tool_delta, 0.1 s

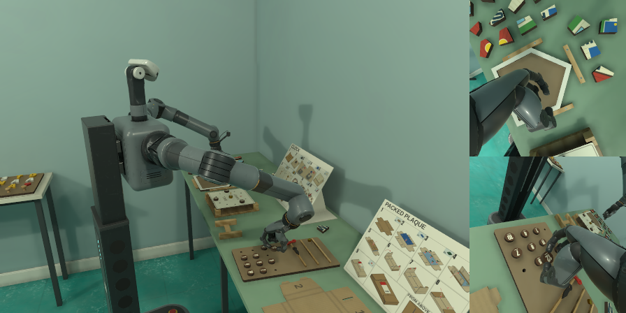R 134 749 1138, 2 100 0, -70 2 71, 10, tips 17 28 107, 26 64 108, 6 44 68, -13 40 59. L -73 722 1950, 41 71 -58, 27 -70 -66, 14, tips 17 -25 107, 26 -68 109, 6 -44 74, -13 -40 67. Base. Camera 830, -1 32 95, 100 2 0

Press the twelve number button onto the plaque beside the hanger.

R466549493499500499490t501506498i500495498m500500497r500500499 L500499500500500500499t500500500i500501500m500500500r500500500 B500500500
